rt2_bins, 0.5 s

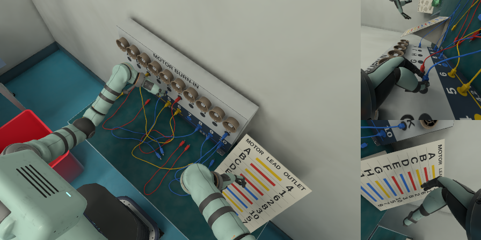R 460 -298 285, -10 -56 -82, 98 -18 0, 81, tips 13 -10 103, 18 89 104, 3 90 105. L 643 185 186, 57 -25 -78, -1 95 -31, 3, tips 13 -28 104, 14 -48 105, 6 -37 52. Base. Camera 230 -235 1075, 36 27 -89, 66 -75 4

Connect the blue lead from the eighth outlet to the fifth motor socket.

0 128 128 128 128 128 128 0 128 128 128 128 128 128 128 128 128 130 128 128 128 135 135 255 128 128 128 128 128 128 128 128 128 128 128 128
